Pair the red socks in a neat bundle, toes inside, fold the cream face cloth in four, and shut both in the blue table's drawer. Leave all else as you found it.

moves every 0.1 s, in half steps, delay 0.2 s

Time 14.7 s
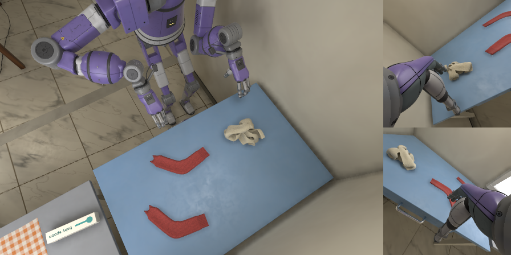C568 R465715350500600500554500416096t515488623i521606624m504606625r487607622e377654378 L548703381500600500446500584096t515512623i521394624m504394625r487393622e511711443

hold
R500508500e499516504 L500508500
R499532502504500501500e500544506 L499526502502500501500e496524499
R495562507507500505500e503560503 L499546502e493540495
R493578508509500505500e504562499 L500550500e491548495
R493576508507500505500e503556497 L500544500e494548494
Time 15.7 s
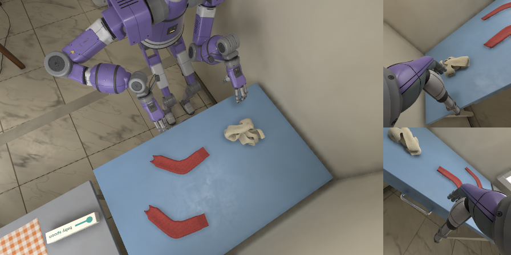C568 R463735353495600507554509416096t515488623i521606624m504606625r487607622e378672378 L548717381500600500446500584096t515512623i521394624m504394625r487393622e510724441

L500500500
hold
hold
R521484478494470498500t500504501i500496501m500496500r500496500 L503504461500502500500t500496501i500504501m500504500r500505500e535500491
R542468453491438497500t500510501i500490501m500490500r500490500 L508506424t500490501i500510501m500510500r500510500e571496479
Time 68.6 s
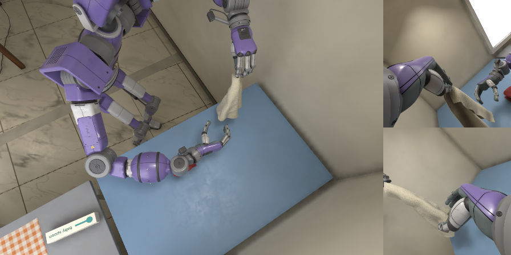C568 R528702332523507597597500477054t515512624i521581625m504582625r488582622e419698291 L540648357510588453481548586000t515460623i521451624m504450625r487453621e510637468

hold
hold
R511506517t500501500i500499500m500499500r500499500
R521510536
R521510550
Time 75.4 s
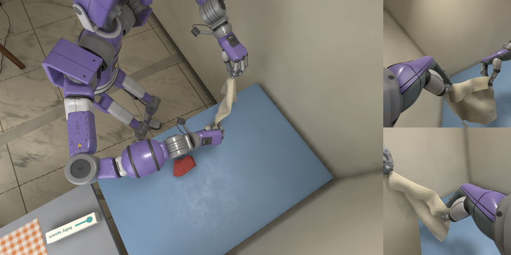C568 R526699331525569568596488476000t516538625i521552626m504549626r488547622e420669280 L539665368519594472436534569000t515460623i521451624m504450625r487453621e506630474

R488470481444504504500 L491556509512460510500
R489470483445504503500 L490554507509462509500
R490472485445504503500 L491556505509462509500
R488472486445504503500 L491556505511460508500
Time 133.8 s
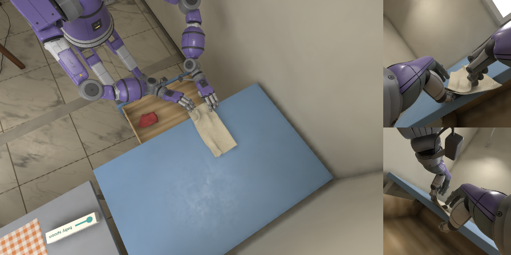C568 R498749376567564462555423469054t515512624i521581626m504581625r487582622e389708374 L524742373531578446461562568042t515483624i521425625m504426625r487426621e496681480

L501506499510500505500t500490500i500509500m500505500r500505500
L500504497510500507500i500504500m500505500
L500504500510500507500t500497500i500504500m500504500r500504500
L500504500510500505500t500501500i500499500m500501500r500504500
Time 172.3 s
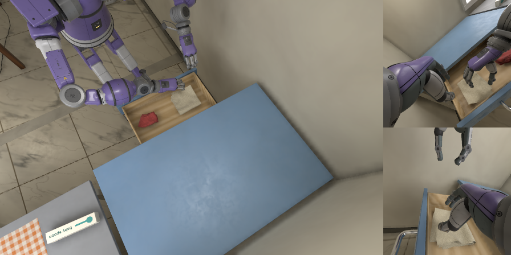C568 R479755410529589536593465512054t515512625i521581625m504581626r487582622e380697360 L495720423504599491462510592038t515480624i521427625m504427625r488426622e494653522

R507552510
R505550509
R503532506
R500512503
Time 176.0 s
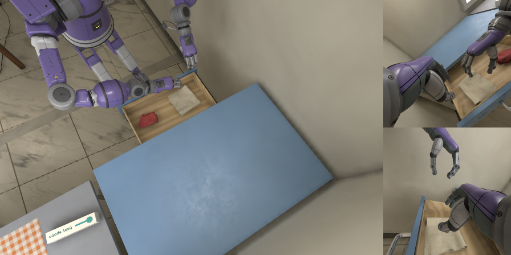C568 R476742405531587537591461514054t515512624i521581625m504581626r487582622e376685352 L495721423504599491462510592038t515480624i521427625m504427625r488426622e494653522

R414506484486548508500t500505500i500495500m500495500r500495500
R419502483486548508500t500504500i500495500m500495500r500495500
R420506484484548509500t500504500i500495500m500496500r500495500
R420506487484548509500t500504500i500495500m500495500r500495500
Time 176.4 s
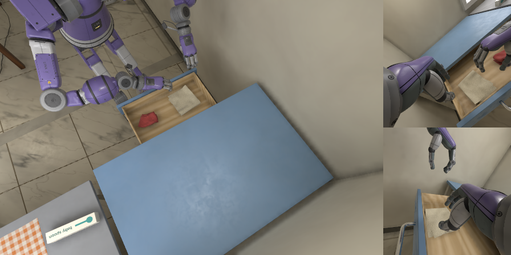C568 R463742402535591523594466494045t515516624i521577625m504576625r487577622e360698356 L495720423504599491462510592038t515480624i521427625m504427625r488426622e494653522

R420504487486546508500t500504500i500495500m500495500r500495500
R418504488486546508500t500504500i500496500m500495500r500495500e455528536
R418506488484546509500t500504500i500496500m500495500r500495500
R421510491483546508500t500504500i500495500m500495500r500495500
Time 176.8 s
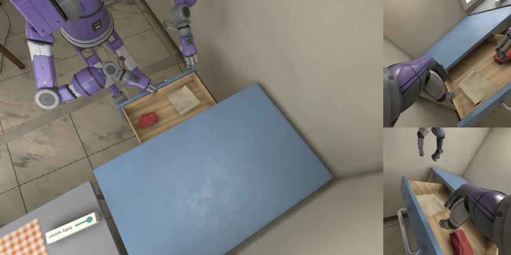C568 R444743398532595499588470463033t515521624i521570625m504569625r487570622e343709366 L495720423504599491462510592038t515480624i521427625m504427625r488426622e494653522

R425518510482542498500t500504500m500495500r500495500
R430528530478536488500t500505500i500495500m500495500r500495500e461542569
R439544551473528476500t500505500i500495500m500495500r500495500e463540578
R449558566470520471500t500505500i500495500m500495500r500495500e469536581
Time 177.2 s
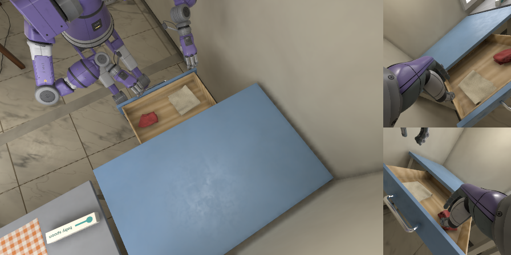C568 R430746397529594480575465444024t515525624i521565625m504564625r487565622e337714374 L495721423504599491462510592038t515480624i521427625m504427625r488426622e494653522

R467576555478510477500t500505500i500495500m500495500r500495500e483528564
R485588531488504487500t500505500i500495500m500495500r500495500e497520541
R503578497495502494500t500505500i500495500m500495500r500495500e511510515
R517554474t500505500i500495500m500495500r500495500
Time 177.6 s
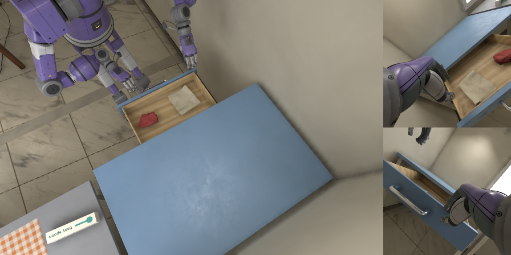C568 R421761407541582460559443443010t515532624i521558625m504557625r487558622e331722390 L495721424504599491462510592038t515480624i521427625m504427625r488426622e494653522

R529530454t500505500i500495500m500495500r500494500
R538510441499500499500t500505500i500495500r500496500
R545502425493502495500t500505500
R556502407490506493500i500499500e534494469
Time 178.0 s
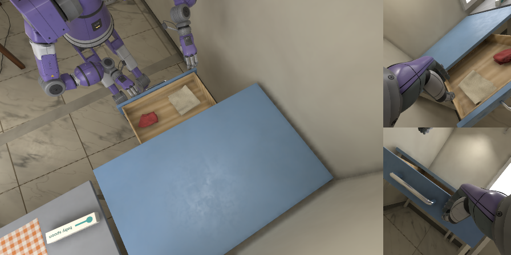C568 R425768402542581459558441444000t515537625i521553626m504549624r488549621e334722390 L495720424504599491462510592038t515480624i521427625m504427625r488426622e494653522

R561504398488508490500t500510497i499494498m500501501e541496468
R564502395486508488500t500511496i499493497m500501500e545496472
R562502393485508487500t500504499i500497499m500504502e546496476
R565502391485508487500t500504499e553496481
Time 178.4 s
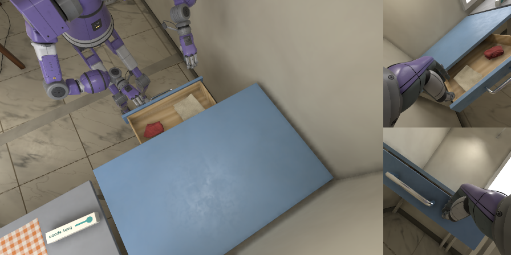C568 R437768382546573450551432447000t515541625i521551626m505545623r488546620e342722384 L495721424504599491462510592038t515480624i521427625m504427625r488426622e494653522

R564502392485508487500i500497499e556498484
R563500395486508488500i500497499e559496487
R558500403488506490500e558496490
R550498413490506490500t500505498e557494494
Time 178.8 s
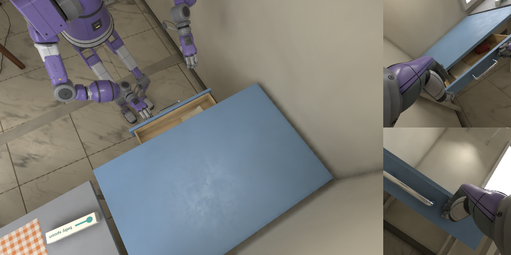C568 R449769364549564441542423452000t516540625i521550625m505545623r488547620e350722382 L495720424504599491462510592038t515480624i521427625m504427625r488426622e494653522

R544498424492506491500t500505498e553494495
R538498432492504494500t500505498i499500500e548492496
R530498445493502495500i500501500m499504502e541492497
R524496453
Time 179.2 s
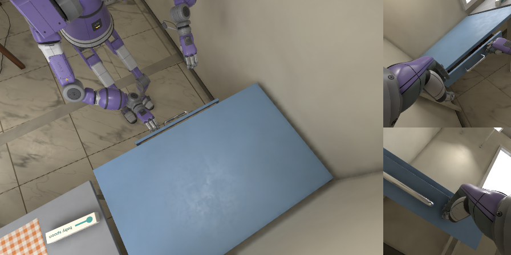C568 R458769349551557435535418456000t515539625i521548625m505545623r488549621e362721381 L495721424504599491462510592038t515480624i521427625m504427625r488426622e494653522

R520496463499502499500
R518496467
R515496469t500505498
R514496471
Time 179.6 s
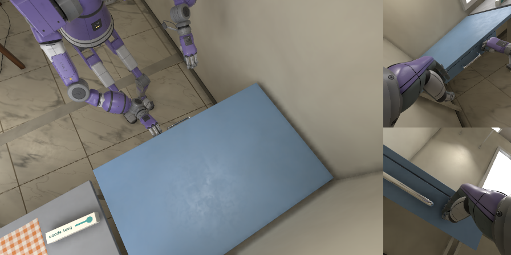C568 R463769342552554434533416457000t515539625i521548624m504545623r488549621e368720381 L495720424504599491462510592038t515480624i521427625m504427625r488426622e494653522

R509496478
Rt500505498m500505502
Ri501503501
R509498481
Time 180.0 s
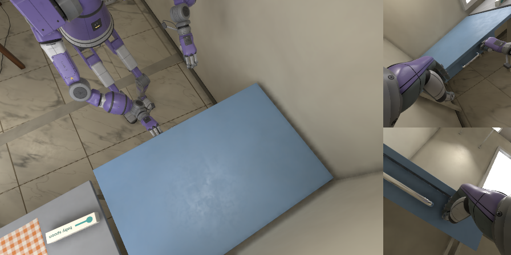C568 R464769340552554434533416457000t515538624i521547624m504544622r488548620e370720381 L495720424504599491462510592038t515480624i521427625m504427625r488426622e494653522

hold
R508496485t500505498
R494492505t499500499i501509502m499510503r499508502
R479486530t499491500i501518503m499518504r499513502
R467482553t499484500i501519501m500521503r500516501
R461484564i499516500m500512500r501511500
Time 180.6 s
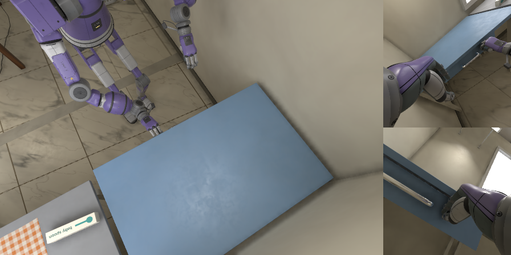C568 R463768341552553433532415457000t515538623i522552625m504550624r487553622e367720380 L496721423504599491462510592038t515480624i521427625m504427625r488426622e494653522

R461484564t500492500m500509499r500509499e455506501
R465486554i499503500m500505500r500506499e466504502
R479490533t501500500r500504500
R491496514
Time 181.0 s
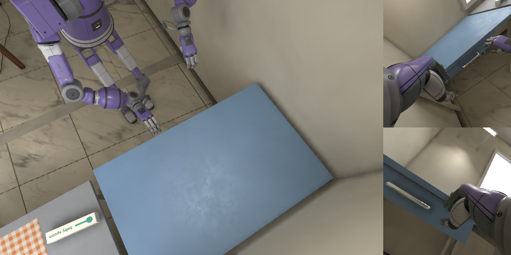C568 R456765352551554433533416457030t514523624i522570626m504566625r488566622e359721381 L495721423504599491462510592038t515480624i521427625m504427625r488426622e494653522

hold
Rt500501501
Ri500499500
hold
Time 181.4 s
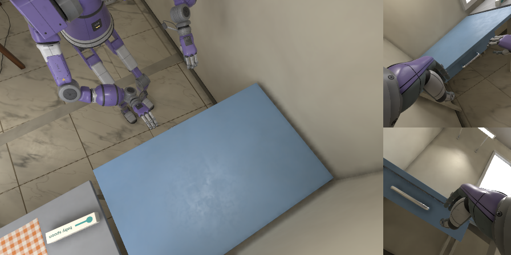C568 R453763356551554433533416457032t515523624i521570626m504569626r488570622e356722381 L495721423504599491462510592038t515480624i521427625m504427625r488426622e494653522

hold
hold
hold
hold
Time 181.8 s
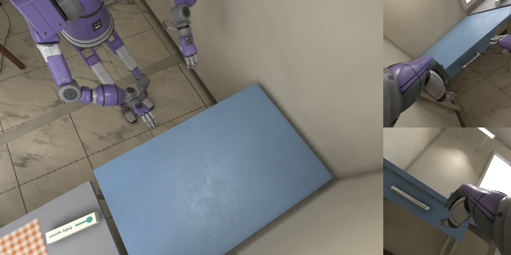C568 R453763356551554433533416457030t515524625i521569626m504569626r488570622e356722381 L495721423504599491462510592038t515480624i521427625m504427625r488426622e494653522

hold
hold
hold
hold
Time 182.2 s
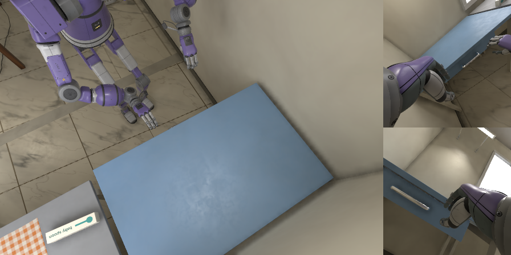C568 R453763356551554433533416457030t515524625i521569626m504569626r488570622e357722381 L495721423504599491462510592038t515480624i521427625m504427625r488426622e494653522

done
